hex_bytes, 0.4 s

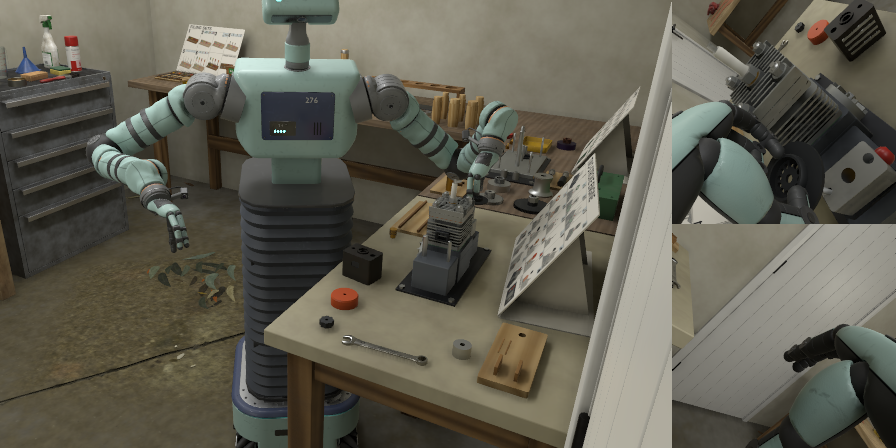R -318 579 1160, 25 87 -43, 44 -50 -75, 81, tips 13 -10 103, 18 89 104, 3 89 105. L 353 535 1375, 1 100 1, 46 -1 89, 18, tips 14 -18 91, 14 -60 92, 5 -37 54. Base. Camera 694, 1 41 91, 100 -3 0

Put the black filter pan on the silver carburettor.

8008008008008008000008008008008008008008008008008067FC887800800800F48800800800800800800800800800800800800
